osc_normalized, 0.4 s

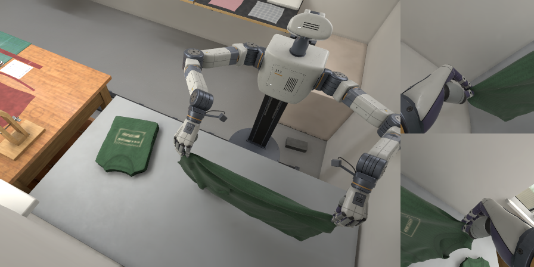R 746 -233 419, 25 0 -97, 97 3 25, 1, tips 13 36 125, 21 52 126, 2 52 126, -13 49 122, -28 49 109. L 730 356 419, 26 1 -97, -97 -4 -26, 0, tips 17 -38 125, 21 -52 126, 9 -51 126, -13 -47 122, -28 -49 109. Base. Camera 1159 -1 1299, -50 -22 -84, -45 89 4

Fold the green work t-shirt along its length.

[-0.002, 0.001, 0.251, 0.000, 0.000, 0.000, 1.00, 0.000, 0.000, 0.000, 0.000, 0.000, 0.000, 0.000, 0.000, 0.000, 0.000, 0.000, 0.000, 0.000, 0.000, 0.000, 0.003, 0.001, 0.250, 0.000, 0.000, 0.000, 1.00, 0.000, 0.000, 0.000, 0.000, 0.000, 0.000, 0.000, 0.000, 0.000, 0.000, 0.000, 0.000, 0.000, 0.000, 0.000, 0.000, 0.000, 0.000]
